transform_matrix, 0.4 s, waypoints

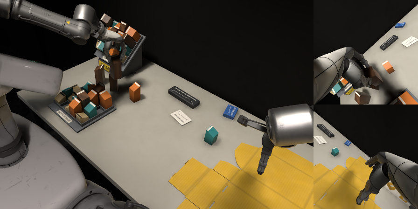R 523 -379 264, 0 0 -100, 100 0 0, 104, tips 9 -10 133, 25 112 135, 6 113 135, -11 113 131. L 677 333 213, 1 0 -100, -97 26 -1, 32, tips 14 -25 134, 26 -73 135, 6 -73 135, -11 -45 62. Base. Camera -47 -396 830, 63 43 -65, 60 -80 5
right matrix: -0.001 1.000 -0.002 0.523 1.000 0.001 0.001 -0.379 0.001 -0.002 -1.000 0.264; gripper: 0.104; thumb: 0.009 -0.010 0.133; index: 0.025 0.112 0.135; middle: 0.006 0.113 0.135; ring: -0.011 0.113 0.131
left matrix: -0.261 -0.965 0.014 0.677 -0.965 0.261 -0.002 0.333 -0.002 -0.014 -1.000 0.213; gripper: 0.032; thumb: 0.014 -0.025 0.134; index: 0.026 -0.073 0.135; middle: 0.006 -0.073 0.135; ring: -0.011 -0.045 0.062
base: 0.000 0.000 0.000

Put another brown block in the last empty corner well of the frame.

right matrix: -0.001 1.000 -0.002 0.523 1.000 0.001 -0.001 -0.379 -0.001 -0.002 -1.000 0.264; middle: 0.007 0.113 0.135
left matrix: -0.146 -0.989 0.003 0.614 -0.989 0.146 0.002 0.444 -0.003 -0.002 -1.000 0.194; gripper: 0.018; thumb: 0.018 -0.059 0.122; index: 0.023 -0.055 0.130; middle: 0.006 -0.056 0.128; ring: -0.011 -0.047 0.060
